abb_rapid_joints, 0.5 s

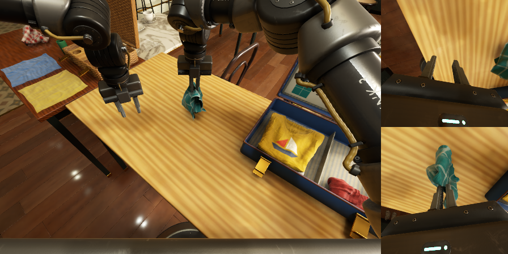R joints 112 -11 -125 54 -70 40 -22, 619 -14 159, 0 -1 -100, -3 -100 1, 8. L joints 119 25 -119 108 -67 20 13, 507 203 153, 0 1 -100, 39 -92 -1, 40. Torso joints 647. Base. Head 0 52. Camera 125 0 556, 61 0 -79, 0 -100 0
T_ROB_R: MoveAbsJ [111.6,-11.4,-125.2,54.3,-69.8,39.6,-22.0], vmax, fine, tool0;
T_ROB_R: g_MoveTo 8.5;
T_ROB_L: MoveAbsJ [119.1,25.2,-119.4,108.4,-66.9,19.8,13.3], vmax, fine, tool0;
T_ROB_L: g_MoveTo 39.8;
Set_torso [647.0];
Set_base [0.0,0.0,0.0];
Set_head [0.1,52.1];

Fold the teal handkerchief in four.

T_ROB_R: MoveAbsJ [113.6,-12.1,-128.2,55.8,-66.9,39.3,-30.7], vmax, fine, tool0;
T_ROB_R: g_MoveTo 4.3;
